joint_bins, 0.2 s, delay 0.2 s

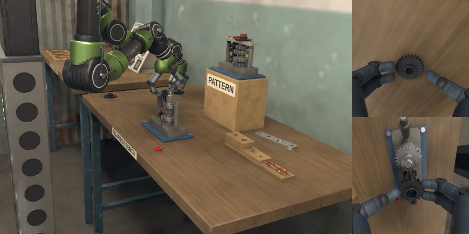R joints -36 -14 124 -22 -78 -146, 372 -57 134, -3 0 -100, -100 -1 3, 32, tips 0 -25 128, 12 25 130, -12 24 131. L joints 14 26 56 -13 -43 -160, 656 386 17, 0 0 -100, 88 47 0, 50, tips 0 34 131, 12 -33 132, -12 -33 132. Torso joints 761. Base. Camera -224 -1330 529, 43 84 -32, 90 -44 3

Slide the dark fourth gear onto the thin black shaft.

128 126 118 127 139 132 36 128 128 128 128 128 128 128 128 128 128 129 124 127 131 129 101 128 128 128 128 128 128 128 128 128 128 128 128 128
